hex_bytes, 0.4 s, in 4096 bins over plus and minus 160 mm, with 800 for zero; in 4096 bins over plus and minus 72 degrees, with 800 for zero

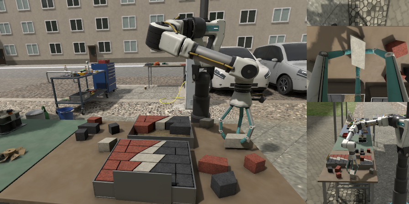R 346 356 643, 0 100 0, -60 0 -80, 56, tips 0 -29 198, 25 16 199, -38 22 199. Base. Camera 404, -1 28 96, 100 2 0

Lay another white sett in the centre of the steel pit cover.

6A585956B800800800C3B8008008007FB7F57F4800800800800800800
